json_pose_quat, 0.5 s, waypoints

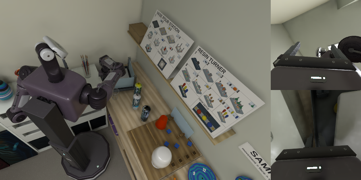R 558 26 32, 1 17 -98, 55 -82 -14, 19. L 230 186 428, 0 0 100, -95 32 0, 110. Base. Camera -342 -529 1174, 61 15 -78, 34 -94 9
{"right": {"position": [0.558, 0.026, 0.032], "rotation": [0.081, -0.954, -0.288, -0.031], "gripper": 0.019}, "left": {"position": [0.230, 0.186, 0.428], "rotation": [0.813, -0.001, -0.001, 0.582], "gripper": 0.110}, "base": [0.000, 0.000, 0.000]}

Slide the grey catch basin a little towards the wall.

{"right": {"position": [0.558, 0.027, 0.032], "rotation": [0.082, -0.954, -0.287, -0.032], "gripper": 0.000}, "left": {"rotation": [0.813, 0.000, -0.001, 0.582]}}
